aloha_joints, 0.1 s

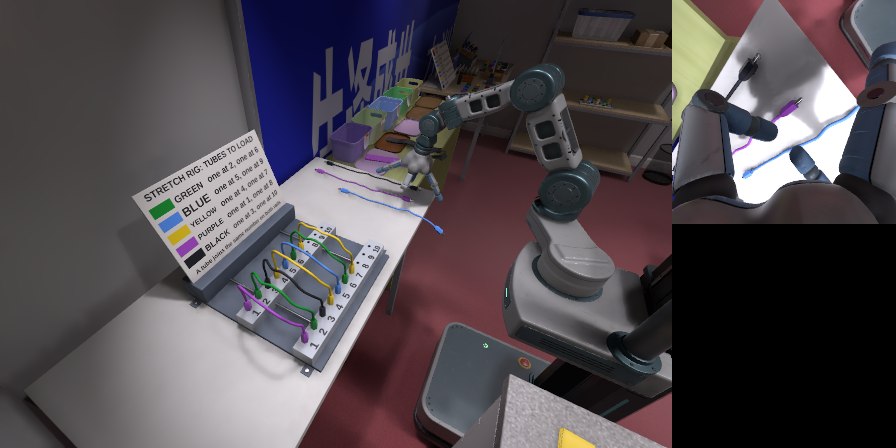R joints 67 -53 30 100 -3 40 -101, 562 -241 861, 16 0 -99, 1 100 1, 26, tips 0 -23 127, 124 0 138, 0 23 127, -124 0 138. Torso joints 559. Base. Camera 326 731 1515, 37 -66 -66, -87 -49 1
[1.161, -0.928, 0.531, 1.752, -0.054, 0.702, -1.754, 0.16, 0.000, -0.023, 0.127, 0.124, 0.000, 0.138, 0.000, 0.023, 0.127, -0.124, 0.000, 0.138, 0.559, 0.000, 0.000, 0.000]

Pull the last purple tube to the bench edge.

[1.165, -0.931, 0.556, 1.768, -0.053, 0.661, -1.757, 0.17, 0.000, -0.023, 0.127, 0.124, 0.000, 0.138, 0.000, 0.023, 0.127, -0.124, 0.000, 0.138, 0.559, 0.000, 0.000, 0.000]
